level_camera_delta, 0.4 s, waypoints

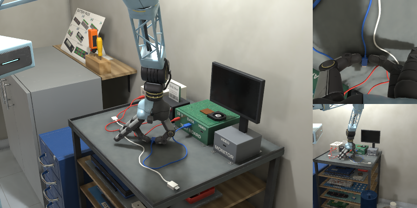R -14 668 1156, -4 100 2, -98 -4 18, 17, tips 0 -21 158, 30 125 157, 0 19 160, -30 125 157. Base. Camera 676, 0 41 91, 100 0 0

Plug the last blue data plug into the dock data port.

R500508499499500500500t500500500i500500500m500500500r500500500 B500500500
